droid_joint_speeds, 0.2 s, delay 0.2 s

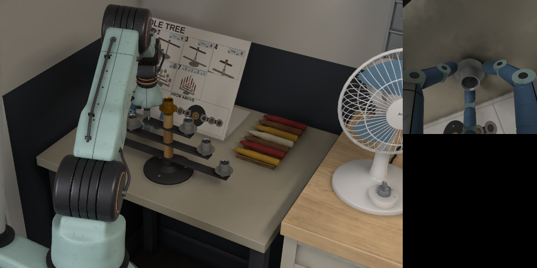R joints -23 45 76 -5 50 -4, 532 242 30, 0 0 -100, 87 50 1, 42, tips 0 -29 147, 25 15 147, -25 15 147. Torso joints 222. Base. Camera -771 -627 1039, 74 39 -55, 48 -88 2

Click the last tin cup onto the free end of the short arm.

[0.00, 0.00, 0.00, 0.00, 0.00, 0.00, 0.83, 0.000, 0.023, 0.000, -0.022, -0.007, 0.000, 0.021, -0.012, 0.000, 0.000, 0.000, 0.000, 0.00]
